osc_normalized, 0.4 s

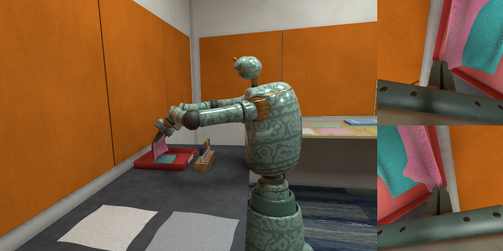R 677 -92 166, 64 0 -77, 77 0 64, 3. L 675 94 165, 64 -1 -77, -77 1 -64, 3. Base. Camera 111 1452 493, 25 -95 -17, -97 -25 -5

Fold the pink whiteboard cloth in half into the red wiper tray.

[0.018, 0.002, -0.019, -0.003, -0.038, -0.001, 0.90, 0.025, 0.004, -0.017, -0.002, -0.039, -0.002, 0.91, 0.000, 0.000, 0.000]
